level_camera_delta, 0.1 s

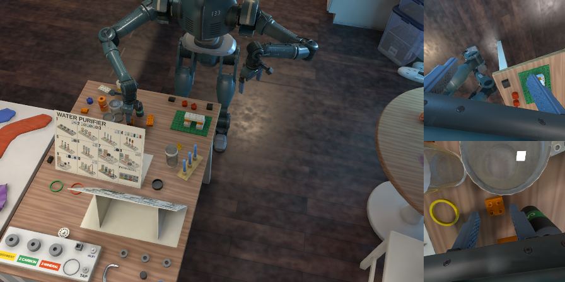R -352 1510 1231, -12 99 -1, 7 1 100, 48. L 228 1325 1291, 0 100 0, -72 0 -70, 110. Base. Camera 1567, 3 81 59, 100 -4 0

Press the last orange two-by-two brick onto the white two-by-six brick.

R497525501500500500500 L500500500 B500500500
